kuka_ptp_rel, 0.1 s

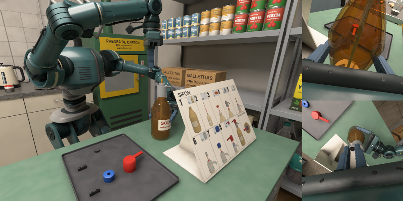R joints 121 12 -96 65 -62 103 18, 495 -45 338, -2 0 -100, -60 80 1, 13. L joints 77 33 -101 76 -6 40 -104, 532 -12 98, 4 -97 -25, -100 -4 -1, 92. Torso joints 392. Base. Camera 783 -618 382, -43 86 -29, 89 45 1

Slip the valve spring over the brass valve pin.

R: PTP_REL {A1 -0.37, A2 -4.17, A3 0.12, A4 -7.65, A5 -0.91, A6 1.42, A7 -5.58}
R: GRIP(0.0)
L: GRIP(82.3)
